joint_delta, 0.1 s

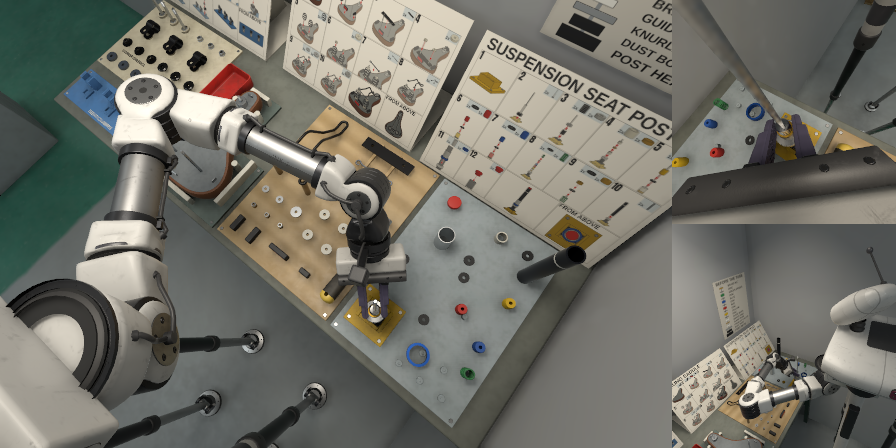R joints -49 85 101 129 -121 -64 -109, 470 -204 122, -54 -45 -71, -64 77 -1, 22. Torso joints 667. Base. Camera 423 -233 790, 19 26 -95, 60 -80 -9

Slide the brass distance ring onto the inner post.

R498499501500501499502515 B500500500
